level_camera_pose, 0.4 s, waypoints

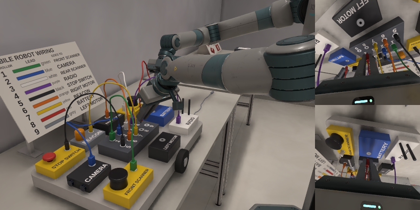R -17 382 980, -28 78 -56, 90 0 -45, 12. L -54 386 816, -40 79 47, -76 0 -65, 12. Base. Camera 542, 0 39 92, 100 0 0
R496596495472578444590500455012 L487596454460579547424500435012 B500500500

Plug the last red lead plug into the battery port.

R496599495472578444589500455000 L487599454459579547424500434000
